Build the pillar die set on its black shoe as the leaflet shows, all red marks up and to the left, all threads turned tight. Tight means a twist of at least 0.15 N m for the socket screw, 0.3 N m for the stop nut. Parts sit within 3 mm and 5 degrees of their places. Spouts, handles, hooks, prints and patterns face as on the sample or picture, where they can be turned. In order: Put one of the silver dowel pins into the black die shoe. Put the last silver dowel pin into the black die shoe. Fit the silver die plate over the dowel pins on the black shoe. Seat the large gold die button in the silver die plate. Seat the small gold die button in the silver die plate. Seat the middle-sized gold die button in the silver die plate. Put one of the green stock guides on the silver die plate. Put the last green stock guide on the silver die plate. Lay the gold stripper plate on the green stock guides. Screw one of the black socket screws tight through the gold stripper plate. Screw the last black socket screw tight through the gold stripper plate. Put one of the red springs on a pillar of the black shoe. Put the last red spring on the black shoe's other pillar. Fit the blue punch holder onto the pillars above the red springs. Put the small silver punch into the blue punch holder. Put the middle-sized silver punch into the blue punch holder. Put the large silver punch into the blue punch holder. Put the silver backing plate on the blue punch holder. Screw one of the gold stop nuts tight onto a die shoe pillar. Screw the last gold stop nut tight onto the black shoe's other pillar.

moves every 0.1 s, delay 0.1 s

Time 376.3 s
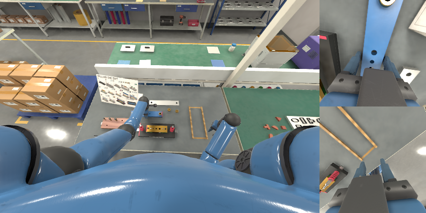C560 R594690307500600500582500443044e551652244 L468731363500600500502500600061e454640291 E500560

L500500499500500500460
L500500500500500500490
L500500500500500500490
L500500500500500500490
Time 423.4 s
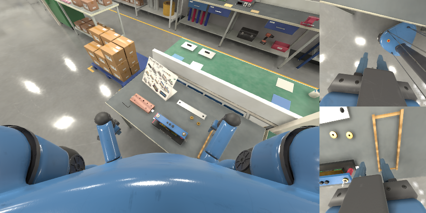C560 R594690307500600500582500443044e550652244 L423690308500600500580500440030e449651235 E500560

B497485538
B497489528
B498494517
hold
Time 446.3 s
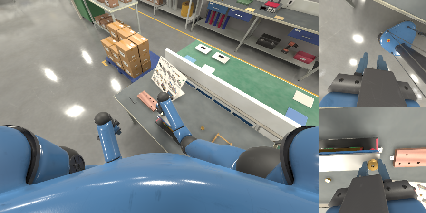C560 R504698348500600500427500568031e539646277 L423690308500600500580500440030e450651235 E500560

R500500499500557500500
R500500499500558500500
R500500499500558500500
R500500500500557500500
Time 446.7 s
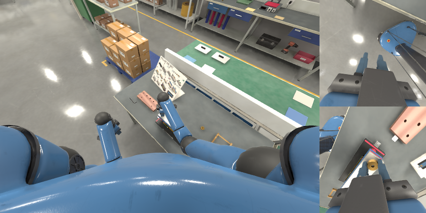C560 R504698348500600500506500600031e539646276 L423690308500600500580500440030e450651235 E500560

R500500500500557500500
R500500500500558500500
R500500500500557500500
R500500500500557500500
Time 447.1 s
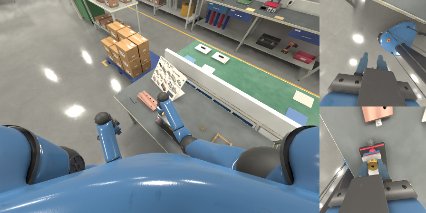C560 R504698348500600500580500560031e539646277 L423690308500600500580500440030e450651235 E500560

R500500500500558500500
R500500500500558500500
R500500500500557500500
R500500500500557500500
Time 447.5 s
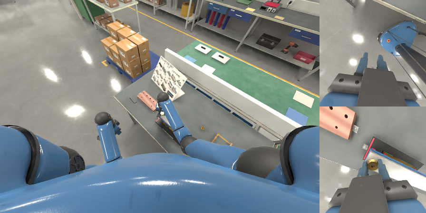C560 R504698348500600500597500476031e539646277 L423690308500600500580500440030e450651235 E500560

R501500500500558500500
R501500500500558500500
R501500500500557500500
R501500500500557500500
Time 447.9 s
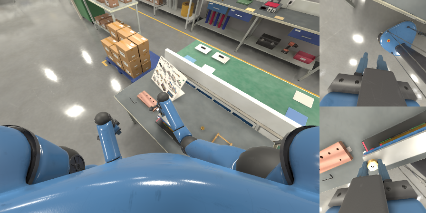C560 R504698348500600500534500406031e539646277 L423690308500600500580500440030e450651235 E500560

R501500500500558500500
R501500500500557500500
R501500500500556500500
R501500500500548500500
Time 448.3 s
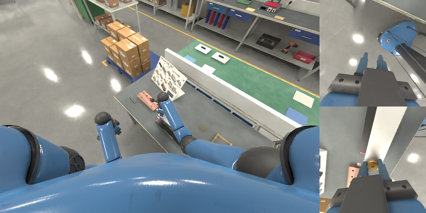C560 R504698348500600500459500409031e539646277 L423690308500600500580500440030e450651235 E500560

R501500500500537500500
R501500499500520500500
R501500499500506500500
R501500499500501500500
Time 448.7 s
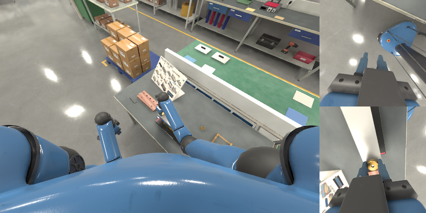C560 R504698348500600500423500436031e539646277 L423690308500600500580500440030e450651235 E500560

hold
R501500499500500500510
hold
hold
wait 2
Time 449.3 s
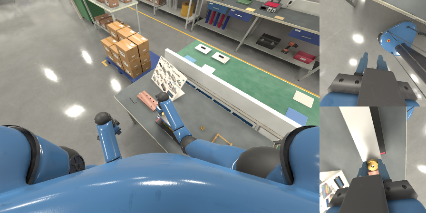C560 R504698348500600500423500436031e539646277 L423690308500600500580500440030e450651235 E500560

R500500500
R500500500500497500500
R500499500500485500500
R500499500500471500500
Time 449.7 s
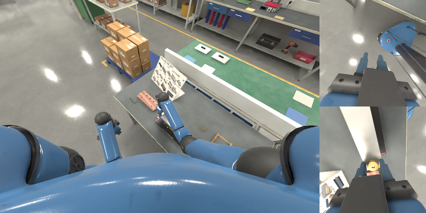C560 R504699348500600500424500435041e539646277 L423690308500600500580500440030e449651235 E500560

R500500500500457500500
R500500500500447500500
R500499500500443500500
R500499500500443500500
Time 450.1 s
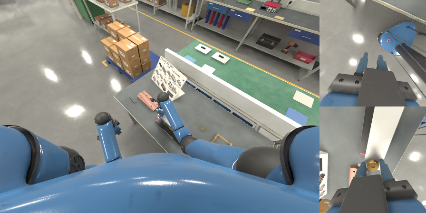C560 R504699348500600500476500403041e539646277 L423690308500600500580500440030e450651235 E500560

R500500500500443500500
R500500500500443500500
R500500500500442500500
R500500500500442500500
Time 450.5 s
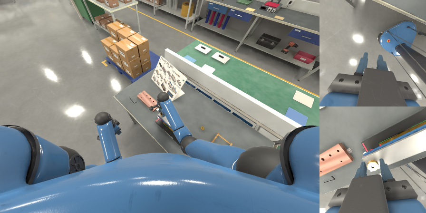C560 R504698348500600500559500419041e539646277 L423690308500600500580500440030e450651235 E500560

R500500499500443500500
R500500499500443500500
R500499500500442500500
R500499500500442500500
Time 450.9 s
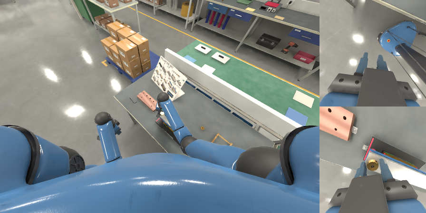C560 R504699348500600500600500494041e539646276 L423690308500600500580500440030e450651235 E500560

R500500500500443500500
R500500500500443500500
R500500500500443500500
R500500500500443500500
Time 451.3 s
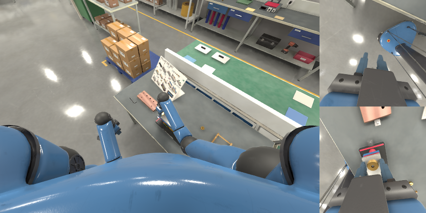C560 R504699348500600500569500573041e539646276 L423690308500600500580500440030e450651235 E500560

R500500500500442500500
R500499500500442500500
R500499500501443500500
R500500500501443500500
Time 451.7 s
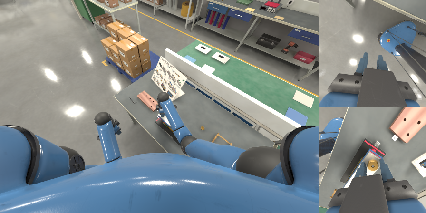C560 R504698348500600500487500599041e539646277 L423690308500600500580500440030e450651235 E500560

R500500499500442499500
R500500500500442499500
R500500500500443500500
R500500500500445500500
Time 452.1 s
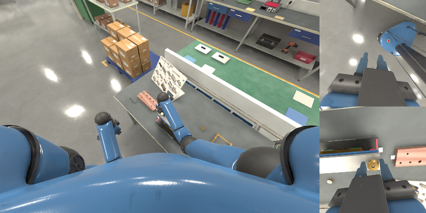C560 R504699348500600500416500554041e539646277 L423690308500600500580500440030e450651235 E500560

R500499500500452500500
R500499500500463500500
R500500500500480500500
R500500500500494500500
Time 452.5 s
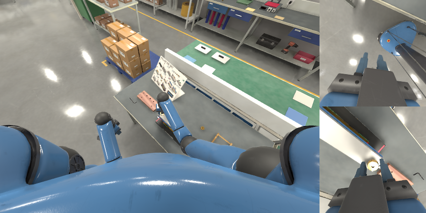C560 R504698348500600500401500485041e539646277 L423690308500600500580500440030e450651235 E500560

hold
hold
R500500500500500500460
hold
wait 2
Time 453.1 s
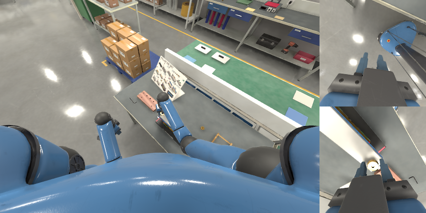C560 R504699348500600500402500479033e539646277 L423690308500600500580500440030e450651235 E500560

hold
hold
R500500499500508500500
R500500499500522500500
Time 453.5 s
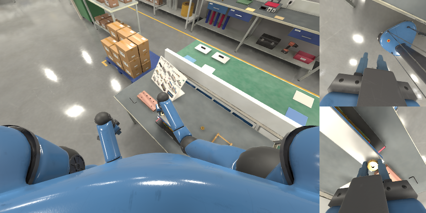C560 R504699348500600500401500484030e539646277 L423690308500600500580500440030e450651235 E500560

R500500499500536500500
R500500499500548500500
R500500500500555500500
R500500500500557500500
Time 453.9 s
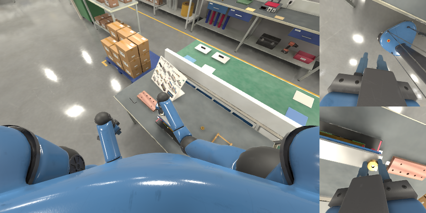C560 R504699348500600500413500550030e539646277 L423690308500600500580500440030e450651235 E500560

R500500500500558500500
R500500500500558500500
R500500500501557500500
R500500500501557500500
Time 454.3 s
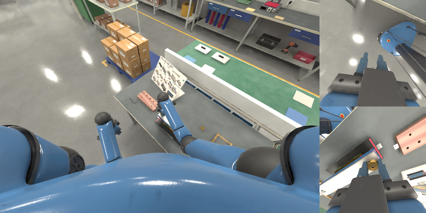C560 R504699348500600500473500596030e539646277 L423690308500600500580500440030e450651235 E500560

R500500500501558500500
R500500500501557500500
R500500500501557500500
R500500500501558500500
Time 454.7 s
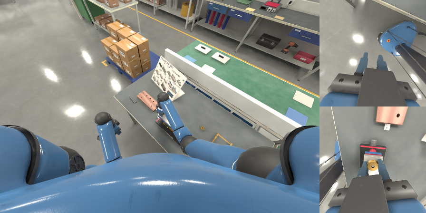C560 R504699348500600500556500583030e539646277 L423690308500600500580500440030e450651235 E500560

R500500500501558500500
R500500500500557500500
R500500500500557500500
R500500500500558500500
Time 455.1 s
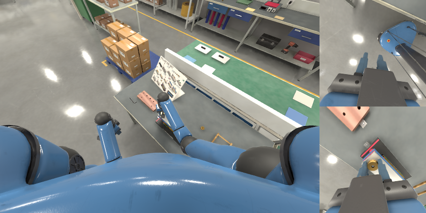C560 R504699348500600500600500509030e539646277 L423690308500600500580500440030e450651235 E500560

R500500500500558500500
R501500500500557500500
R501500500500557500500
R501500500500558500500
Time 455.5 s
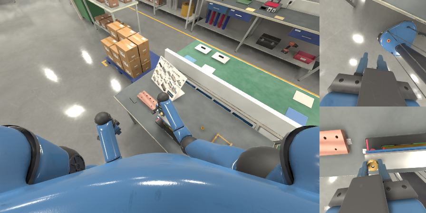C560 R504699348500600500571500429030e539646276 L423690308500600500580500440030e450651235 E500560

R501500500500558500500
R501500500500557500500
R501500500500557500500
R501500500500558500500
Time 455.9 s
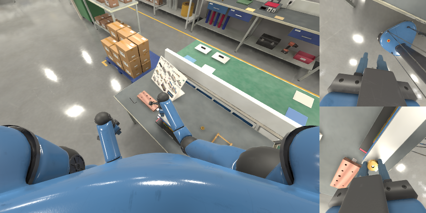C560 R504699348500600500491500400030e539646276 L423690308500600500580500440030e450651235 E500560

R501500500500552500500
R501500500500543500500
R501500500500529500500
R501500500500513500500
